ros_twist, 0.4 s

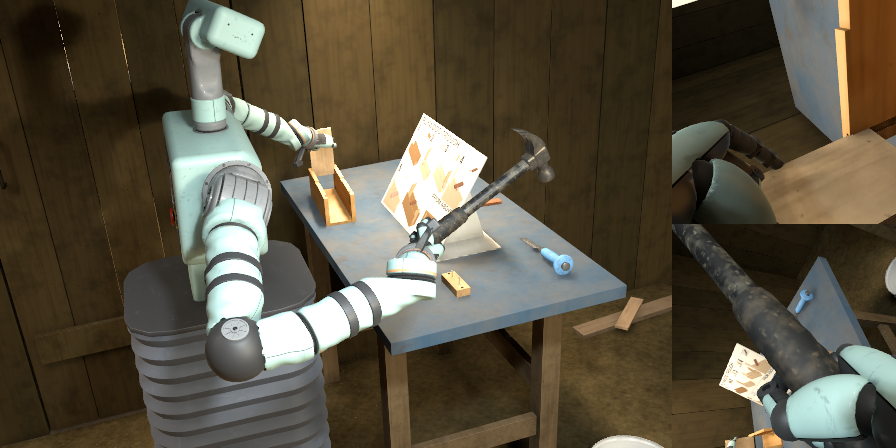R 320 -277 380, -3 95 32, 72 24 -65, 0, tips 33 56 80, 18 29 62, -2 29 60. L 386 796 160, 4 85 -52, -100 5 0, 47, tips 13 1 104, 12 -79 105, 6 -38 52. Base. Camera -81 -1467 973, 19 89 -42, 97 -25 -8

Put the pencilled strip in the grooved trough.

right_twist: {linear: {x: 0.000, y: 0.000, z: 0.000}, angular: {x: 0.00, y: 0.00, z: 0.00}}
right_gripper: {position: 0.000}
right_thumb: {thumb_x: 0.000, thumb_y: 0.000, thumb_z: 0.000}
right_index: {index_x: 0.000, index_y: 0.000, index_z: 0.000}
right_middle: {middle_x: 0.000, middle_y: 0.000, middle_z: 0.000}
left_twist: {linear: {x: -0.001, y: 0.002, z: -0.099}, angular: {x: 0.00, y: 0.00, z: 0.00}}
left_gripper: {position: 0.031}
left_thumb: {thumb_x: 0.000, thumb_y: 0.000, thumb_z: 0.000}
left_index: {index_x: 0.000, index_y: 0.000, index_z: 0.000}
left_middle: {middle_x: 0.000, middle_y: 0.000, middle_z: 0.000}
cmd_vel: {linear: {x: 0.000, y: 0.000}, angular: {z: 0.000}}
